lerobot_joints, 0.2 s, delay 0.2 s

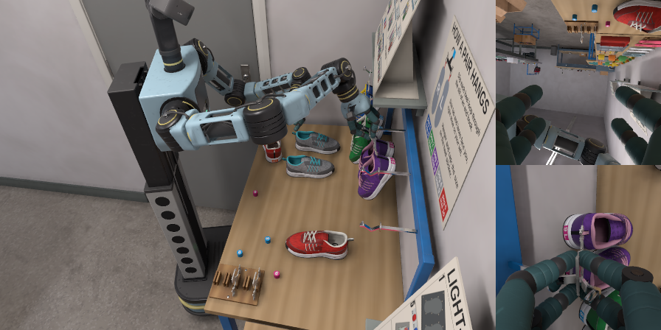R joints 108 28 -106 81 76 -80 -109, 635 -173 1131, 46 -23 -85, -83 22 -51, 0, tips 19 -6 131, 19 6 130, -19 7 130, -19 -6 130. L joints 24 18 -19 95 102 -99 -156, 391 22 1057, -42 -87 -28, 91 -41 -8, 68, tips 18 43 131, 19 -42 131, -19 -42 131, -19 42 131. Torso joints 773. Base. Camera 317 -1035 1835, -6 74 -67, 99 -3 -12
{"right_j1.pos": 108.4, "right_j2.pos": 27.5, "right_j3.pos": -105.8, "right_j4.pos": 81.0, "right_j5.pos": 76.1, "right_j6.pos": -79.7, "right_j7.pos": -108.9, "right_grip.pos": 0, "right_thumb_x.pos": 18.5, "right_thumb_y.pos": -6.1, "right_thumb_z.pos": 130.6, "right_index_x.pos": 18.6, "right_index_y.pos": 6.2, "right_index_z.pos": 130.4, "right_middle_x.pos": -18.6, "right_middle_y.pos": 6.6, "right_middle_z.pos": 129.8, "right_ring_x.pos": -18.6, "right_ring_y.pos": -5.6, "right_ring_z.pos": 130.4, "left_j1.pos": 24.3, "left_j2.pos": 17.7, "left_j3.pos": -19.5, "left_j4.pos": 95.0, "left_j5.pos": 101.5, "left_j6.pos": -99.5, "left_j7.pos": -155.6, "left_grip.pos": 61, "left_thumb_x.pos": 18.3, "left_thumb_y.pos": 42.7, "left_thumb_z.pos": 130.5, "left_index_x.pos": 18.6, "left_index_y.pos": -41.7, "left_index_z.pos": 130.9, "left_middle_x.pos": -18.6, "left_middle_y.pos": -41.9, "left_middle_z.pos": 130.8, "left_ring_x.pos": -18.6, "left_ring_y.pos": 42.5, "left_ring_z.pos": 131.1, "t1.pos": 773.1, "forward.pos": 0.0, "left.pos": 0.0, "turn_left.pos": 0.0}

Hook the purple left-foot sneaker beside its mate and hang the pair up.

{"right_j1.pos": 108.3, "right_j2.pos": 28.3, "right_j3.pos": -105.7, "right_j4.pos": 81.9, "right_j5.pos": 75.5, "right_j6.pos": -78.7, "right_j7.pos": -108.5, "right_grip.pos": 1, "right_thumb_x.pos": 18.6, "right_thumb_y.pos": 17.0, "right_thumb_z.pos": 116.6, "right_index_x.pos": 18.6, "right_index_y.pos": -29.7, "right_index_z.pos": 101.5, "right_middle_x.pos": -18.6, "right_middle_y.pos": -29.4, "right_middle_z.pos": 100.8, "right_ring_x.pos": -18.6, "right_ring_y.pos": 30.5, "right_ring_z.pos": 100.4, "left_j1.pos": 24.3, "left_j2.pos": 17.7, "left_j3.pos": -19.5, "left_j4.pos": 95.0, "left_j5.pos": 101.5, "left_j6.pos": -99.5, "left_j7.pos": -155.6, "left_grip.pos": 61, "left_thumb_x.pos": 18.7, "left_thumb_y.pos": 42.8, "left_thumb_z.pos": 130.7, "left_index_x.pos": 18.6, "left_index_y.pos": -42.3, "left_index_z.pos": 131.0, "left_middle_x.pos": -18.6, "left_middle_y.pos": -42.3, "left_middle_z.pos": 130.9, "left_ring_x.pos": -18.6, "left_ring_y.pos": 42.6, "left_ring_z.pos": 131.1, "t1.pos": 773.2, "forward.pos": 0.0, "left.pos": 0.0, "turn_left.pos": 0.0}
